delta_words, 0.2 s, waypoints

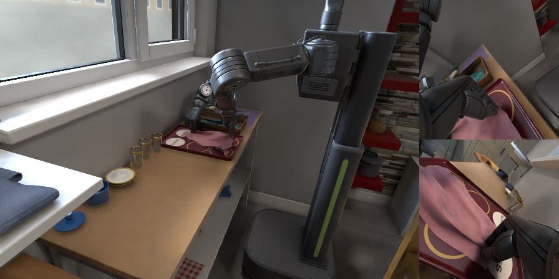R -47 494 1122, -2 100 -1, -46 -2 -89, 0, tips 13 29 105, 14 41 105, 5 38 53, -8 35 47, -18 35 43. L 121 462 1039, 0 100 0, -25 0 -97, 0, tips 12 -31 106, 14 -42 105, 5 -38 53, -8 -36 47, -18 -35 43. Base. Camera 514, 2 43 90, 100 -5 0

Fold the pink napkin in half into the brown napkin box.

R left 1 up 13 near 1 tipaway 1 ccw 1 tipleft 2t502519492i504481490m500500500r499500500l500500500 L up 5 away 1 tipaway 0 open 1t503477490i504520490m500500500r500501501l500500500 B500500500
